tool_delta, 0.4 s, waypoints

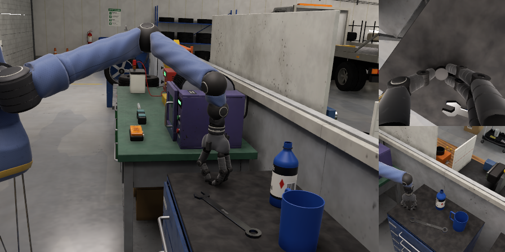R 113 556 1347, 0 100 0, 76 0 -65, 22, tips 0 -26 176, 15 18 178, -15 18 178. Camera 1477, 1 26 97, 100 -4 0

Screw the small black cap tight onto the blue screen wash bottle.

R501502480499501500483t500521492i500485494m500486494
